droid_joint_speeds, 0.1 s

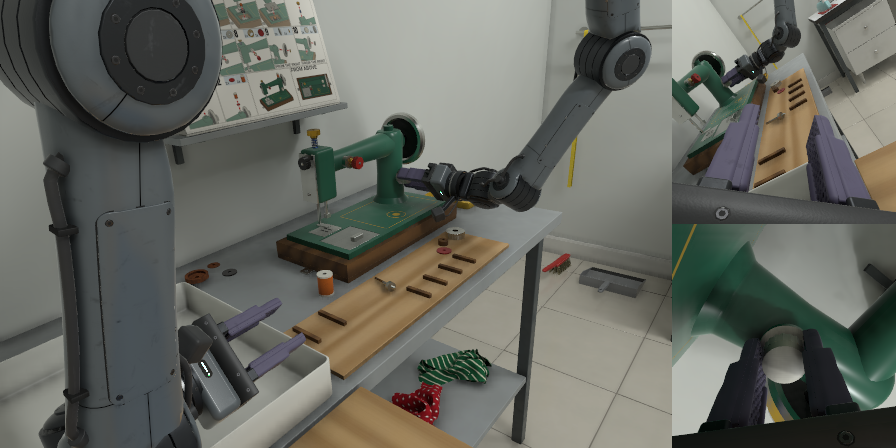R joints -6 27 -50 60 58 23 97, 433 -319 116, 100 1 0, -1 71 71, 30. L joints 2 51 -84 49 61 93 -156, 153 328 145, 1 -100 0, -72 -1 -69, 38. Torso joints 611. Base. Camera -226 606 449, 66 -66 -36, -73 -68 -7

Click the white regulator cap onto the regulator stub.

[0.06, -0.04, 0.02, -0.07, -0.05, 0.01, 0.00, 1.00, 0.00, 0.00, 0.00, 0.00, 0.00, 0.00, 0.00, 0.60, 0.000, 0.000, 0.000, 0.00]
